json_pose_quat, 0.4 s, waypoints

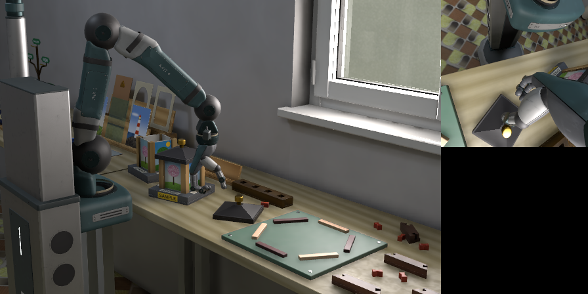R 356 -190 85, 31 -51 -80, -42 68 -60, 32, tips 15 22 124, 23 67 97, 5 70 104. Base. Camera -761 -1630 710, 60 76 -26, 79 -62 1
{"arm": {"position": [0.356, -0.190, 0.085], "rotation": [0.085, -0.258, 0.913, -0.304], "gripper": 0.032, "thumb": [0.015, 0.022, 0.124], "index": [0.023, 0.067, 0.097], "middle": [0.005, 0.070, 0.104]}, "base": [0.000, 0.000, 0.000]}

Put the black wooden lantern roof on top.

{"arm": {"position": [0.416, -0.215, 0.081], "rotation": [0.086, -0.257, 0.913, -0.306], "gripper": 0.031, "thumb": [0.016, 0.021, 0.124], "index": [0.023, 0.067, 0.098]}}
